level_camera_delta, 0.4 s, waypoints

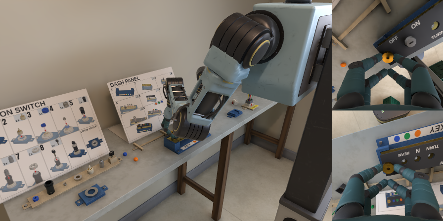R 168 549 1064, -3 100 5, -86 0 -51, 18, tips 19 -15 130, 19 19 130, -19 6 127, -19 -6 128. L 36 549 895, 0 100 -6, 99 1 15, 18, tips 18 18 130, 19 -17 131, -19 -6 128, -19 6 128. Base. Camera 1454, 0 44 90, 100 -1 0

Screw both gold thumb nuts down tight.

R517500500500618500485t500509496i500485494m500494497r500506497 L484500506500618499486t500490497i500517493m500506497r500494497 B501500501
